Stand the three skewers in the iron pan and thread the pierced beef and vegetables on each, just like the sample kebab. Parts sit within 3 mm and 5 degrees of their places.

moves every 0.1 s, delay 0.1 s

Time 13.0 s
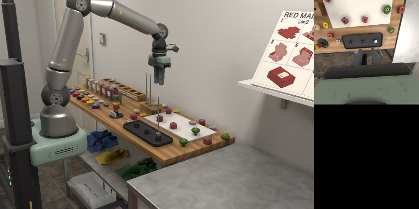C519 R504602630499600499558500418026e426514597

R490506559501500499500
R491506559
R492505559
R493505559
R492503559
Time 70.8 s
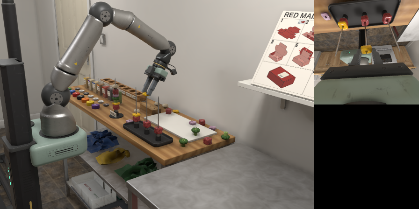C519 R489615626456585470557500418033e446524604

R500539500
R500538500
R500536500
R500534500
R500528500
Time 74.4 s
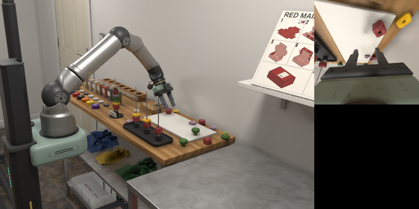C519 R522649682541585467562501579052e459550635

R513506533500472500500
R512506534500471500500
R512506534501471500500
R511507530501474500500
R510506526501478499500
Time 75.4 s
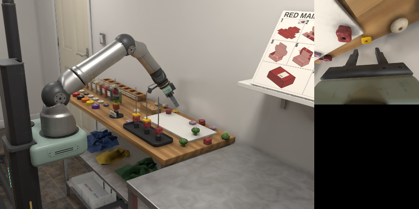C519 R532654708553585505489501599052e465559636

hold
hold
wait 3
R500508500500501500500
R500516500500502500500
R500520500500502500500
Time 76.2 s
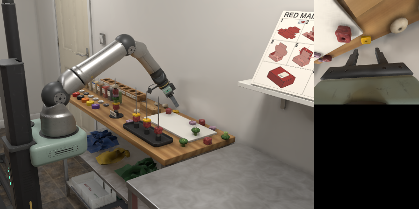C519 R532655708553585505490500599052e465559636

R500518500
R500514500
R500508501
R500503500
R500501500500501500500
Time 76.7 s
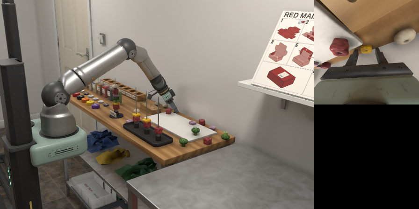C519 R532664709553585504491500600052e466564639

hold
hold
R500500500500500500479
hold
hold
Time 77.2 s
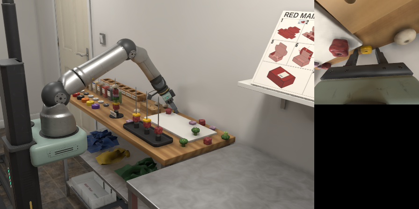C519 R532664709553585504492500600038e466564639

hold
R500496499
R500489497500502500500
R499480491500509500500e499490494
R498471483500518501500e496485494
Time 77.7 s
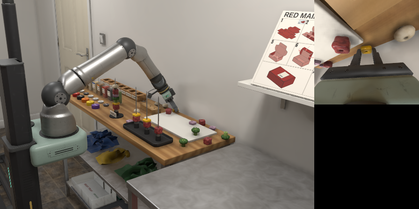C519 R532661708553585502495500600033e466563639

R498467475500524501500e492482495
R496467471500527500500
R494469468500529500500
R493470465500529500500
R491471463499529500500
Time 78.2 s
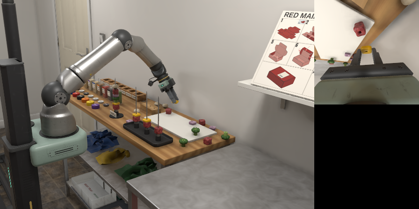C519 R529644693548585478542499591033e462554636

R490473461499529500500
R489474460499529500500
R489475458499529500500
R488476458499529501500
R488476459500529501500
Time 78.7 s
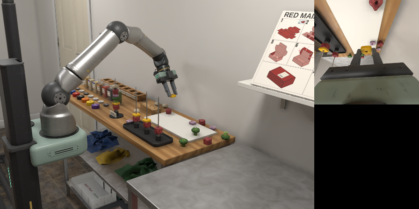C519 R523629671530585456583500556033e457544630

R488477458500529500500
R488478458499529500500e499488481
R488478459499529501500
R489479459499529501500
R488480458499529500500
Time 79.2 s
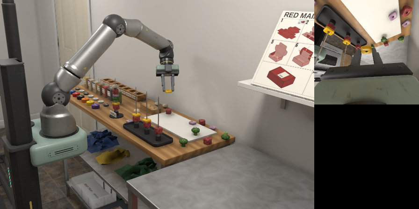C519 R516616649502585447600500504033e455536620

R488482458500529500500
R489484458500529500500
R488486458500529500500
R488489459500528501500
R488491458500528501500
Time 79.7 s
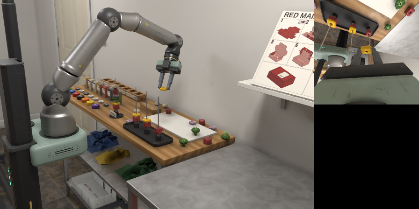C519 R509607626474585454587500451033e452529609

R489495462499526500500
R489499467499523500500
R492501476500517500500
R495501484500511500500
R497501492500506500500
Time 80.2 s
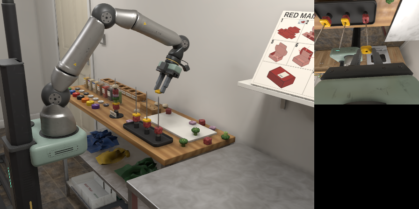C519 R504606608457585469559500420033e449525599

hold
R500500499
hold
hold
R500504501
R500509501
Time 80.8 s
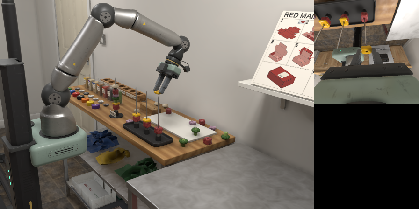C519 R503606607456585470557500418033e448524598

R500511500
R500512500
R500516500500499500500
R500522500
R500530500
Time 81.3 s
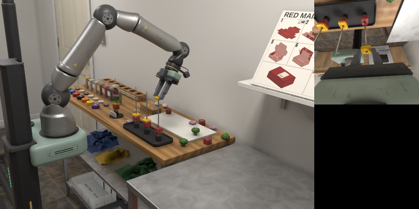C519 R503614607456585470557500418033e450526598

R500536500
R500538500500499500500
R500538500
R500537500
R500534500
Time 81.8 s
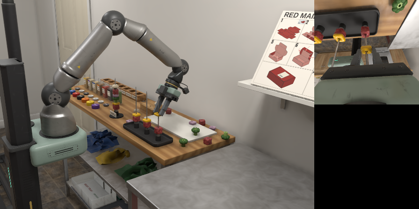C519 R503634607456585469558500419033e458532600

R500527500e512511499
R500521500
R500513500
R500507501
R500503500
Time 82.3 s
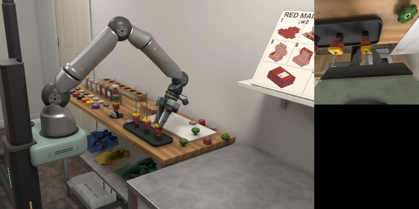C519 R503646607457585469558500419033e464537601

hold
hold
hold
R500500500500500500527
hold
hold
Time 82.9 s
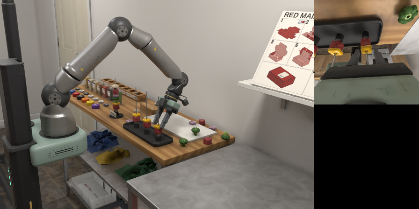C519 R503646607457585469558500419058e464538601

hold
R503498502
R509494505500502500500
R517493504500503500500
R525495499500503500500
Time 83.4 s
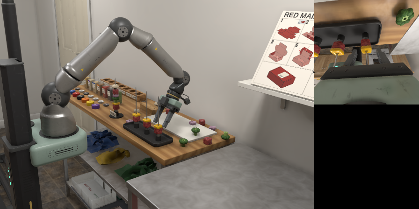C519 R506645608456585470557500418060e465538601

R533502489500502500500
R539511478
R539516473500499500500
R534516476500498500500
R525513481500498500500
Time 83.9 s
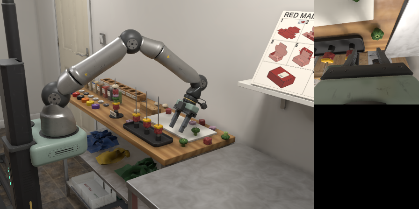C519 R524649599455584471555500417060e475550599

R516509488500498499500
R508505494
R503502498
hold
hold
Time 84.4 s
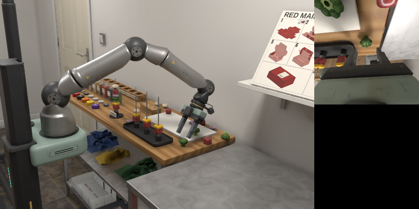C519 R531652594456585470557500418060e479557597

R500500500
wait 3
R500507500
R500515500
R500520500
R500519500
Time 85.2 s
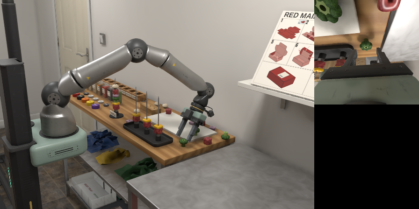C519 R531657594456585470557500418060e480559597

R500514500
R500508500
R500504500
hold
R500500500
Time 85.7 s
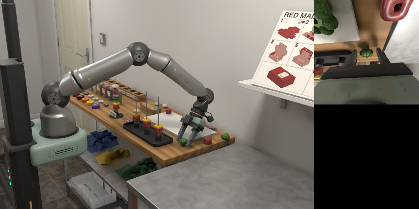C519 R531662594457585470557500418060e482563597

hold
R500500500500499500476
hold
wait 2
R500499500
R500493500
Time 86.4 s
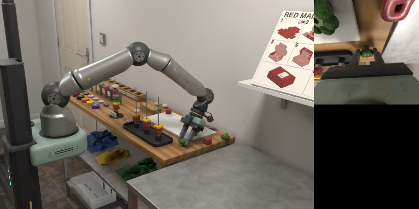C519 R531662594457585469558500418039e482562597

R499485500
R495472501500500501500
R491460503
R486452504499500501500
R482449505499500502500
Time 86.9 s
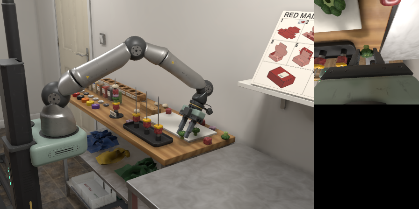C519 R529650594456585469558500418039e478555597

R480448506499499502500
R481447506498499502500
R481447506
R481449506499500502500
R478453508500500501500e475476496
